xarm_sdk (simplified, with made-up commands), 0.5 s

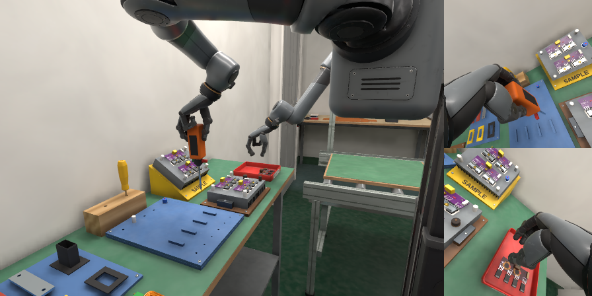R 500 -375 110, -1 1 -100, 100 9 -1, 30, tips 17 24 124, 26 70 124, 6 70 125, -13 40 67. L 527 33 260, -1 -2 -100, -97 -26 2, 35, tips 14 -21 123, 26 -72 125, 6 -74 125, -14 -43 57. Base. Camera 39 665 414, 51 -82 -24, -85 -52 -2
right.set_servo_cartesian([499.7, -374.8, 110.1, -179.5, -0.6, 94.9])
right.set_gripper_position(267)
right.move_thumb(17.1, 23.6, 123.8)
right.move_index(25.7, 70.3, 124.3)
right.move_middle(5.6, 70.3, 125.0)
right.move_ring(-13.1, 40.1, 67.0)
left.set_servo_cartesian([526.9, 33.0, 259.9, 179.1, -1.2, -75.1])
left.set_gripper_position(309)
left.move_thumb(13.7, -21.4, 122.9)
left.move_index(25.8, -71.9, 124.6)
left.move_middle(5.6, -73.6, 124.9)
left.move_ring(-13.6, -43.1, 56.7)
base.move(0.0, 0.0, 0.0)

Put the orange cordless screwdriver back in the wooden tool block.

right.set_servo_cartesian([498.3, -360.7, 106.9, -179.5, -0.6, 94.9])
right.set_gripper_position(265)
right.move_thumb(17.1, 23.3, 123.8)
right.move_index(25.6, 70.4, 124.8)
right.move_middle(5.6, 70.2, 125.0)
right.move_ring(-13.2, 40.1, 66.4)
left.set_servo_cartesian([614.0, 132.1, 262.7, 178.8, -1.1, -80.2])
left.set_gripper_position(173)
left.move_thumb(23.0, -71.4, 98.1)
left.move_index(24.0, -43.7, 114.5)
left.move_middle(5.6, -45.9, 112.9)
left.move_ring(-13.5, -43.0, 56.7)
